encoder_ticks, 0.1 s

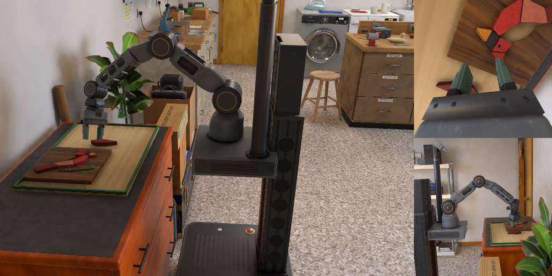R joints 2 46 85 32 54 29, 592 59 83, 2 42 -91, 78 56 28, 46. Torso joints 444. Base. Camera 47 1514 755, 5 -91 -41, -100 -7 1
2074,2568,3013,2410,2659,2376,46,444,0,0,2048

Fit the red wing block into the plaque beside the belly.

2073,2564,3012,2324,2647,2290,46,444,0,0,2048
